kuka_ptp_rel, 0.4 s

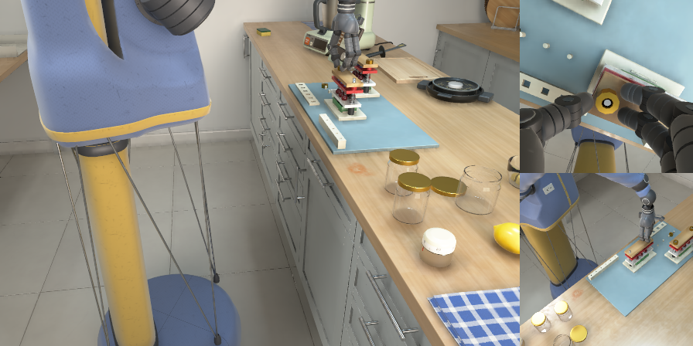R joints 131 1 -141 104 -35 29 -86, 734 47 1087, 1 -1 -100, 9 -100 1, 28, tips 0 -26 177, 15 25 178, -15 24 178. Torso joints 777. Base. Camera -206 -1273 1518, 37 79 -48, 91 -42 0

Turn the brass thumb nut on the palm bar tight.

PTP_REL {A1 2.96, A2 -3.58, A3 -5.03, A4 0.71, A5 7.48, A6 1.06, A7 -40.18}
